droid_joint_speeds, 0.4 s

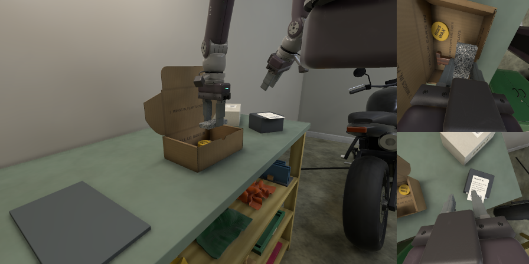R joints 17 6 53 123 6 -36 -17, 364 -299 221, 52 -23 -83, -16 -97 17, 40. L joints -28 41 38 78 -2 23 -63, 418 0 123, 1 1 -100, -100 5 -1, 40. Torso joints 905. Base. Camera 38 517 285, 62 -72 -30, -76 -65 -2

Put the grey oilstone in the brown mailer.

[-0.01, 0.00, 0.00, 0.00, 0.01, 0.00, 0.00, 0.57, -0.16, 0.18, -0.13, -0.22, 0.02, 0.17, 0.15, 0.66, 0.000, 0.000, 0.000, 0.000]
